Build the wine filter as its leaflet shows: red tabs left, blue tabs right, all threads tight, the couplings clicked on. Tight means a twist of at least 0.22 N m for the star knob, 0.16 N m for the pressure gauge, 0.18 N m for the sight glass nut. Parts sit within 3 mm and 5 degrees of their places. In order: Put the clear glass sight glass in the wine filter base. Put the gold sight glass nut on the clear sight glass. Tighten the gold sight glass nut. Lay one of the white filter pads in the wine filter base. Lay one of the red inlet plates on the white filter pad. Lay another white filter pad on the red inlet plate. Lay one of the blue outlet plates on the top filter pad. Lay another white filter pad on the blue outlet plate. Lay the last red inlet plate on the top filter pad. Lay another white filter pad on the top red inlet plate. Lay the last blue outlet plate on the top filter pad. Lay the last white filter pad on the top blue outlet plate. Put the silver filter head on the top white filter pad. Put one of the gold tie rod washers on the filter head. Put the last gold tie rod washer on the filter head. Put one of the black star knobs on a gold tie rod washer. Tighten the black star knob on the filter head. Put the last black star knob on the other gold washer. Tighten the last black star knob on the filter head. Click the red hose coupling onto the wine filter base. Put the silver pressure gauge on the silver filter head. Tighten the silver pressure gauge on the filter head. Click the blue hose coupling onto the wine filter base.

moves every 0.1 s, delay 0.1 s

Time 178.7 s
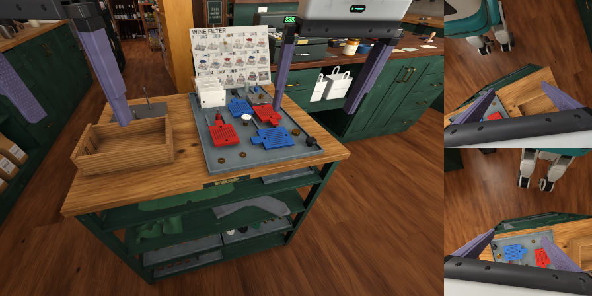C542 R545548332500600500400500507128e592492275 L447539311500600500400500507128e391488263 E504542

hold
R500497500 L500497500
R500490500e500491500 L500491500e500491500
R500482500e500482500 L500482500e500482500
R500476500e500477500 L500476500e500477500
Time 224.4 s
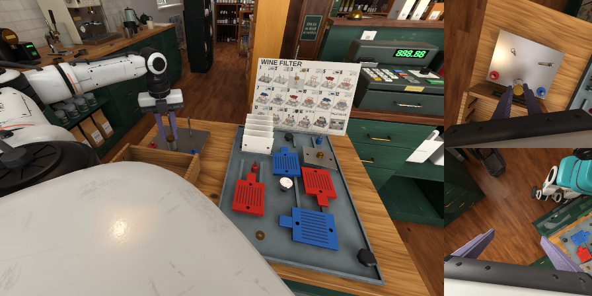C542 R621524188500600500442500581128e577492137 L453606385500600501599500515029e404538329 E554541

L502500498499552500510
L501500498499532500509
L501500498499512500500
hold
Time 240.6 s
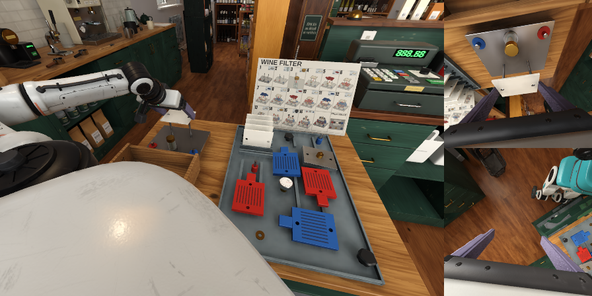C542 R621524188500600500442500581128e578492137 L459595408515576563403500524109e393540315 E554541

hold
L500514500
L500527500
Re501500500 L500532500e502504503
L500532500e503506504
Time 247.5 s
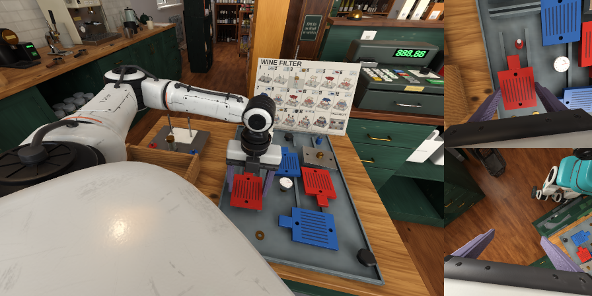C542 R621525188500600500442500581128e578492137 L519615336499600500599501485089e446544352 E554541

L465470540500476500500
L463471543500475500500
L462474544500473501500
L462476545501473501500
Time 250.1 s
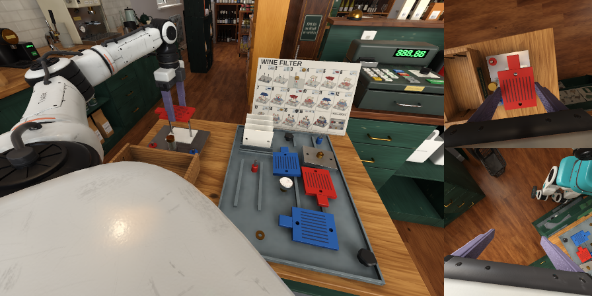C542 R621524188500600500442500581128e578492137 L459593406500600500524500597089e420538343 E554541

L500505500
hold
hold
hold
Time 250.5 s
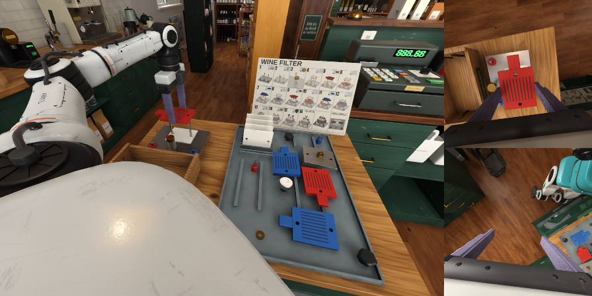C542 R621524188500600500442500581128e578492137 L459595406500600500524500597089e420538342 E554541

L500513500
L500527500
L500533500
L500532500
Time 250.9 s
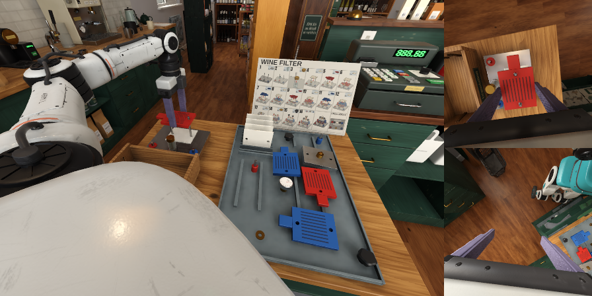C541 R621524188500600500442500581128e578492137 L459600406499600500524500597089e420538342 E554541

L500530500
L500526500
L500519500
L500512500500500500510
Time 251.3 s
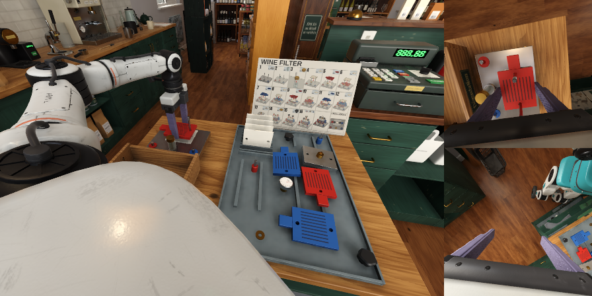C542 R621524188500600500442500581128e578492137 L458614406499600500524500597089e420539342 E554541

L500506500500500500509
hold
L500501500
hold
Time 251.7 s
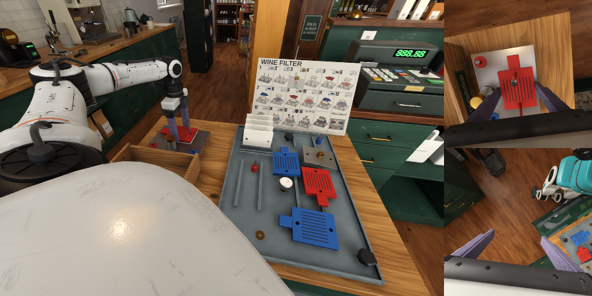C541 R621524188500600500442500581128e578492137 L459617406500600500524500597099e420539343 E554541

hold
hold
hold
hold
L500483500
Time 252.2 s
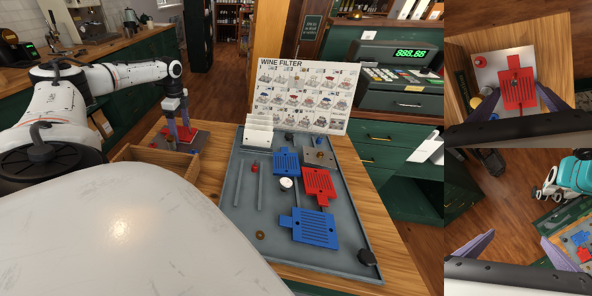C542 R621524188500600500442500581128e578492137 L459617406500600500524500597098e420539342 E554541

L501465500500501500500
L506456499502503499500
L513457496504507499530
L528469492508517500500
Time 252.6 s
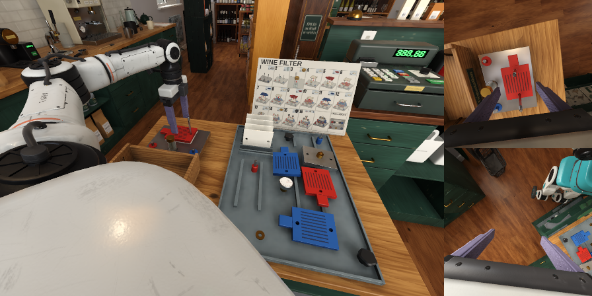C541 R621524188500600500442500581128e578492137 L460602406501600502527498596098e419538342 E554541

L543483488513525501500
L553496485516530502500
L556504484516532503500
L556508484516532505500
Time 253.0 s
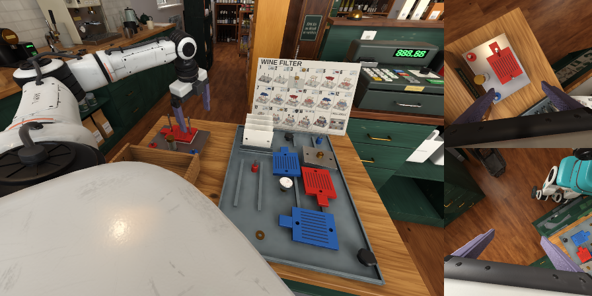C541 R621524188500600500442500581128e578492137 L479596400503597522561481577128e417537341 E554541

L556508484517531507500
L557507483518530509500
L557506483519530510500
L556506483519529512500e537509517
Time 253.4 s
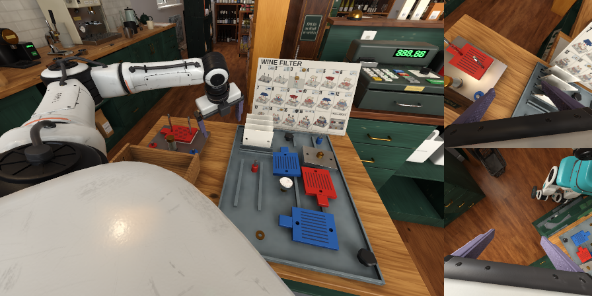C541 R621524188500600500442500581128e578492137 L504599393507589545591476534128e424540345 E554541

L555507484519527514500e543512516
L551507485518524514500e546513514
Re498499501 L544510486515520513500
L531512491511513509500
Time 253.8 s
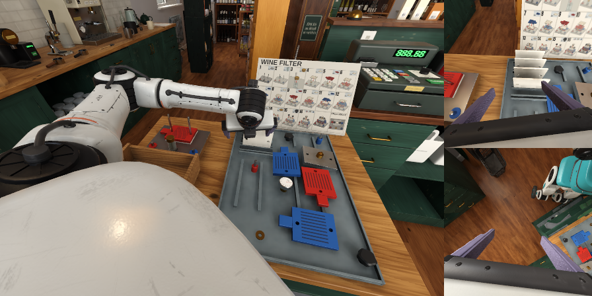C541 R621524188500600500442500581128e578492137 L527602386511576564599492491128e442544352 E554541

L517515495507507505500
L506511498503503502500
hold
L500501500
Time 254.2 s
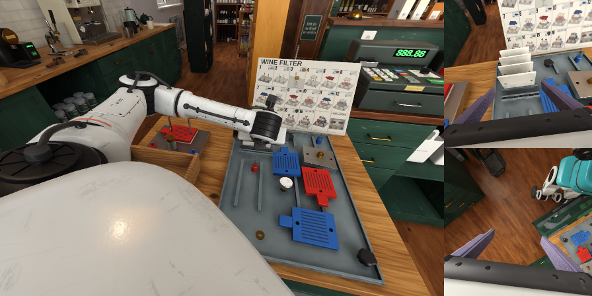C542 R621524188500600500442500581128e577492137 L534607384513571570598501481128e453548353 E554541

hold
hold
hold
L501507507500501500500
L503513514
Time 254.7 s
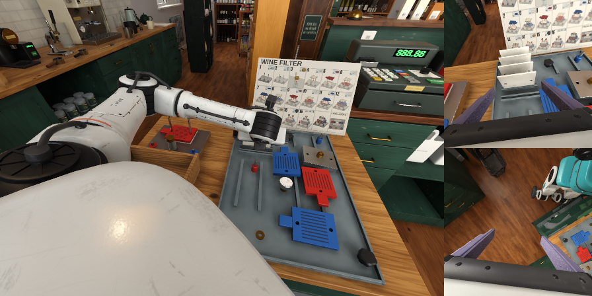C541 R621524188500600500442500581128e577492137 L534608384513571569598500481128e452548353 E554541

L503515516
L503512513
L502509509
R500500500 L501506505500501500460
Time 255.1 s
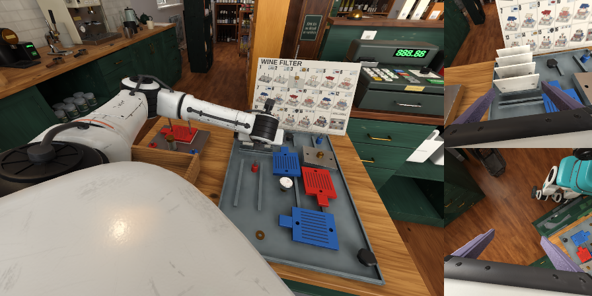C542 R621524188500600500442500581128e577492137 L535614391513571569598501481128e453550353 E554541

L500503502500501500460
L500501501500500500460
hold
hold
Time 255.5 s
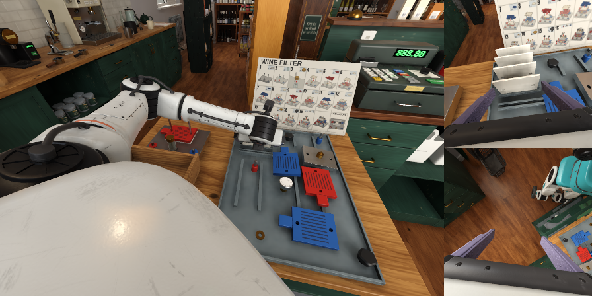C541 R621524188500600500442500581128e577492137 L535615392513571569598501480122e453550353 E554541

L500499500500500500460
L500500500500500500490
L500500500500500500490
L500500500500500500490
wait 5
L500482500
L498464501500498498500
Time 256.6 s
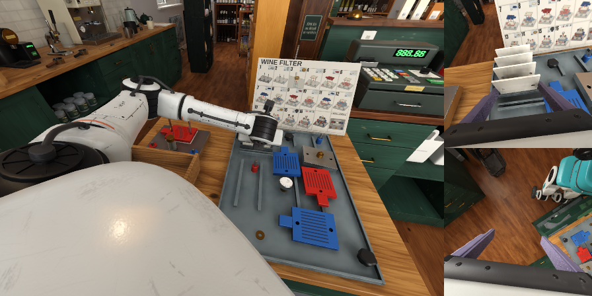C542 R621524188500600500442500581128e577491137 L535614391513571569598501480109e453550353 E554541

L489459502498491491500
L478464504496482482500
L470475506495475476500
L466486508495472473500
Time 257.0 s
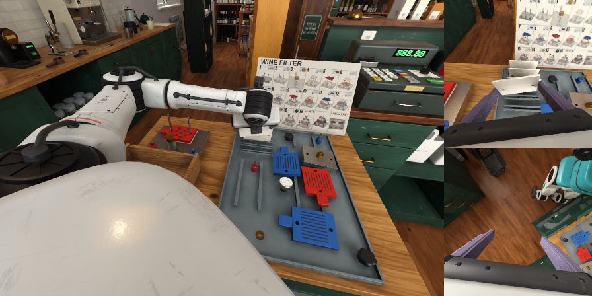C541 R621524188500600500442500581128e577492137 L529597393514571569598481499109e446546352 E554541

L465492508494471472500
L465494508494471471500
L465495507494471471500
L465496507494471472500
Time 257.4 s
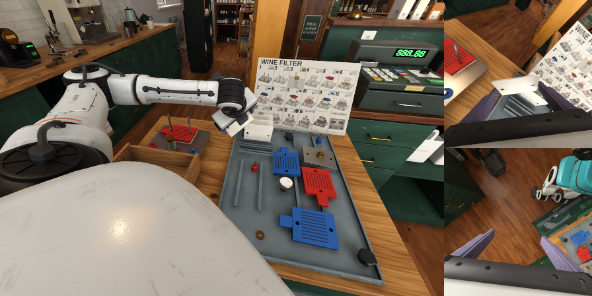C542 R621524188500600500442500581128e577492137 L513594396515571569573445541109e431543348 E554541

L465495507493471472500
L464495507493471472500
L464495508493470472500
L465495508494470471500
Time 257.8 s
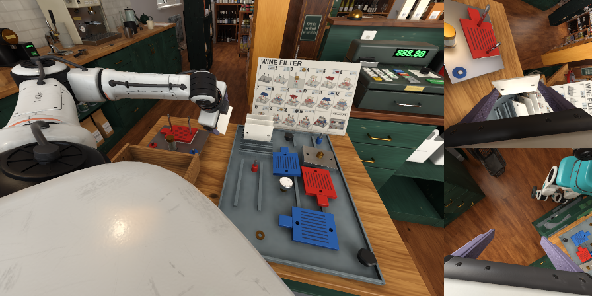C542 R621524188500600500442500581128e577492137 L498592399515571568520430569109e416537340 E554541

L465495507494471471500
L465495507493471472500e474495475
R500500500 L465495507493471472500
L465495508493470472500
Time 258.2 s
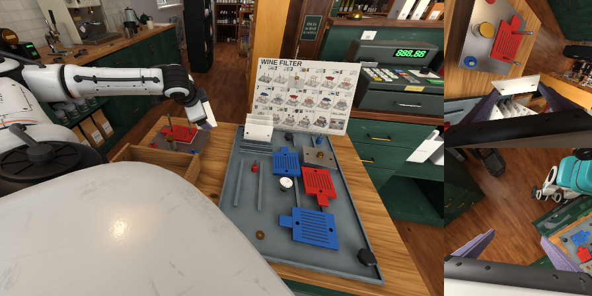C541 R621524188500600500442500581128e577492137 L483590403516572568459442571109e405533330 E554541

L464496508493470472500
L465496507494471472500
L468497506495473474500
L471499506495476477500e488508481
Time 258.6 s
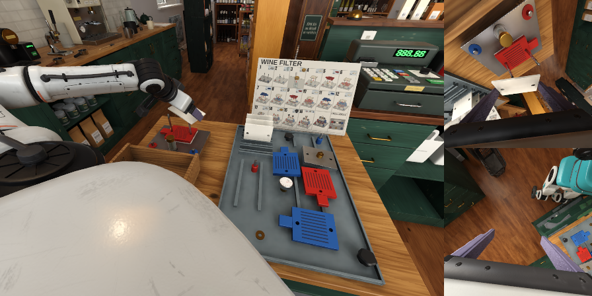C541 R621524188500600500442500581128e577492137 L467588406516572568414476546109e396532319 E554541

L479505505496483483500
L486509503497489489500
L494506501499494495500
L498502500
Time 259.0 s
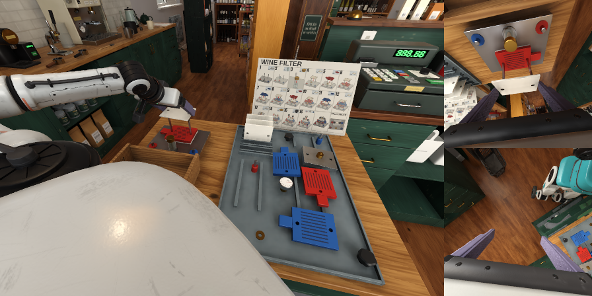C542 R621525188500600500442500581128e577492137 L459590408516572568403499525109e392535312 E554541

hold
L500500500
hold
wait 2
L500503500500500499500
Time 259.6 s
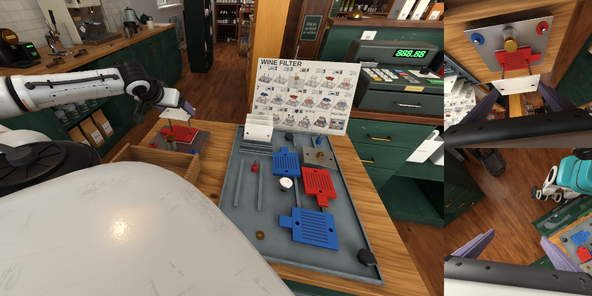C541 R621525188500600500442500581128e577492137 L459590408516572568403499524109e392535312 E554541

L500507500
L500507500501500499500
L500506500
L500505500
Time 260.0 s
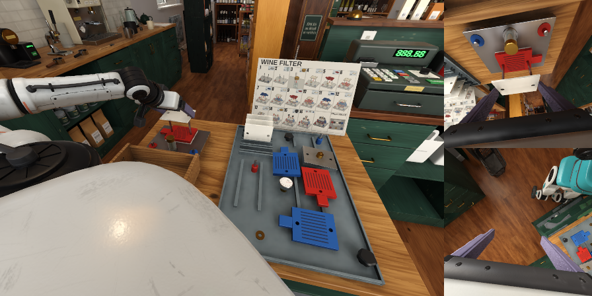C542 R621525188500600500442500581128e577492137 L459593408517571568403500524109e392535312 E554541

L500504500
L500503500
hold
hold
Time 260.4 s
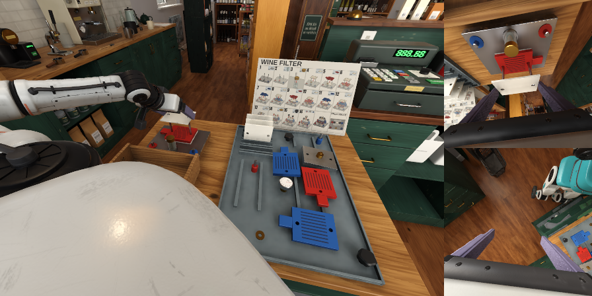C542 R621525188500600500442500581128e577492137 L459594408517571568403500524109e392535312 E554541

hold
L500515500
L500531500
L500536500
L500533500
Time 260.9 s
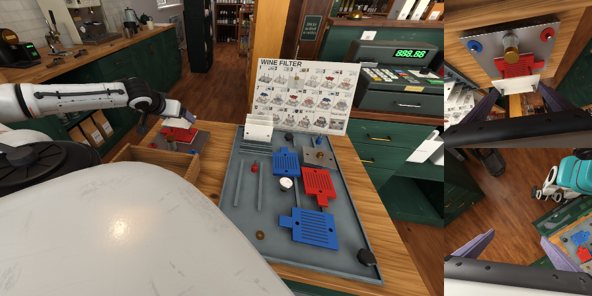C541 R621525188500600500442500581128e577492137 L459601408517571568403500524109e393536313 E554541

L500524499
L499515499500500500517
L500508500
hold
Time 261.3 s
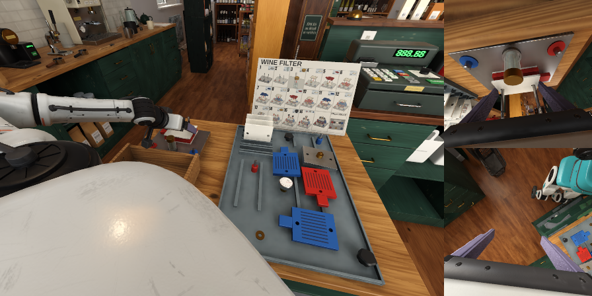C542 R621525188500600500442500581128e577492137 L459612407517571569403500524109e394537316 E554541

hold
hold
hold
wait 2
Re500501500 L499482500e497499494
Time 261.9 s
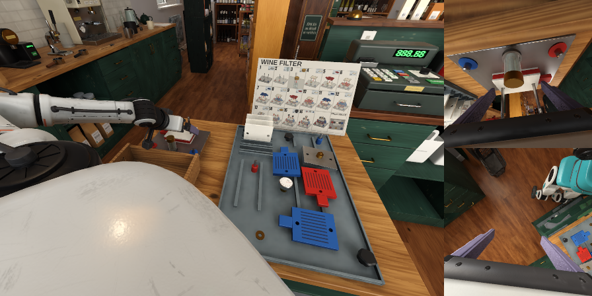C541 R621525188500600500442500581128e577492137 L459613408517571569403500524126e394537316 E554541

Re500501500 L499463500e495496490
Re499500500 L501453499e495494491
L503453499500502502500e498493495
L513459495500510510500e502494503
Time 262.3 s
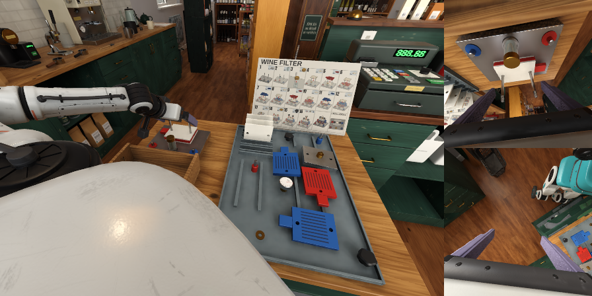C541 R621524188500600500442500581128e577492137 L459599408517571569403500524126e392536313 E554541

L525467490501519518478
L534483486501525524500
L538496485501529527500
L539506484501531528500
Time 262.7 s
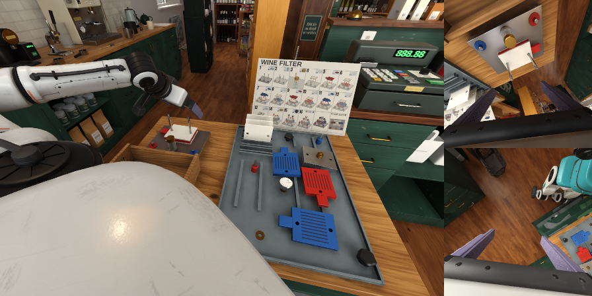C541 R621525188500600500442500581128e577492137 L468586404516574565414478547126e395533317 E554541

L539509484501532527500
L539509483501533526500
L538508482501533525500
L538508481500533524500
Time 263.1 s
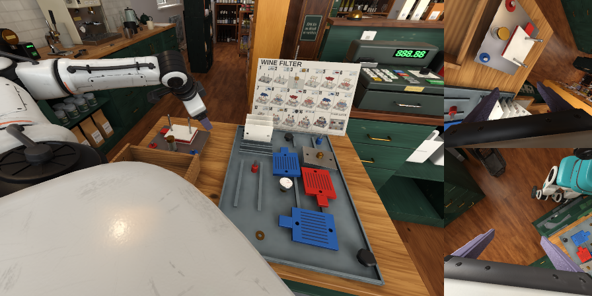C542 R621525188500600500442500581128e577492137 L485589396514580559461450577104e405533330 E554541

L537509480500534524500
L535509478500535523500
L534508475500535523500
L534508473500535522500
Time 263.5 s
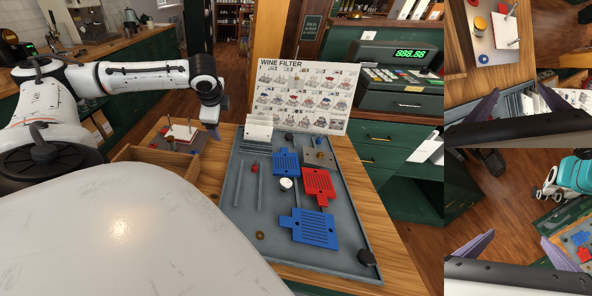C542 R621525188500600500442500581128e577492137 L501593387513585552523447581104e418538341 E554541

L533509471499536521500
L531508469499536520500
L529508467499536519500
L528508465499537519500e536506511
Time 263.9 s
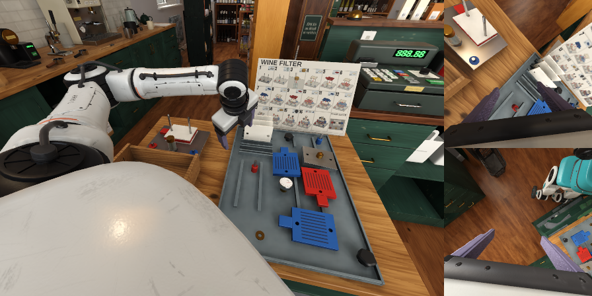C542 R621525188500600500442500581128e577492137 L515596374511589545576464554104e433543349 E554541

L528508463499538518500e537504509
L528508461498538517500e535503508
L526509460498538516500
L526508460498538515500
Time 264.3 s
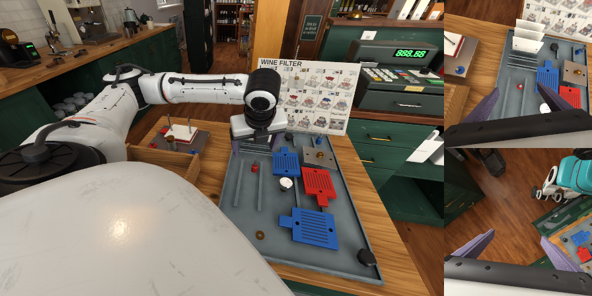C541 R621524188500600500442500581128e577491137 L528599358509592537599489502104e449545353 E554541

L526508460498539515500
L527508460497539514500
L527508460497539513500
L526508460497540512500
